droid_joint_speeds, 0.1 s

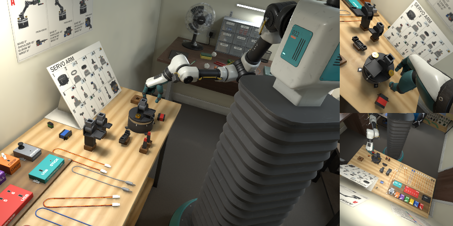R joints -14 29 108 10 -58 29, 386 -387 130, 0 0 -100, 96 -28 0, 23, tips 15 20 124, 15 73 125, 7 44 74, -10 40 66, -21 39 60. Torso joints 450. Base. Camera 687 617 758, -32 -77 -55, -95 27 17

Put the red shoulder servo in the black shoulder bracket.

[-0.21, 0.36, 0.05, 0.66, 0.36, -0.63, 0.76, 0.000, 0.000, 0.000, 0.000, 0.000, 0.000, 0.000, 0.000, 0.000, 0.000, 0.000, 0.000, 0.000, 0.000, 0.000, 0.000, 0.000, 0.000, 0.00]
